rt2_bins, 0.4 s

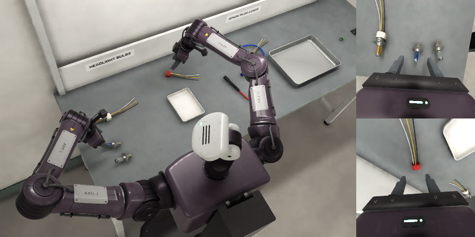R 690 -183 950, 18 28 -94, -84 54 0, 52. L 429 254 943, 5 -40 -92, -99 -12 0, 64. Base. Camera -194 342 2110, 43 -30 -85, -43 -90 10

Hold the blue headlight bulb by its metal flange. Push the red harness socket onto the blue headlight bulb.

0 128 128 128 128 128 128 133 128 124 124 127 129 104 107 128 128 128
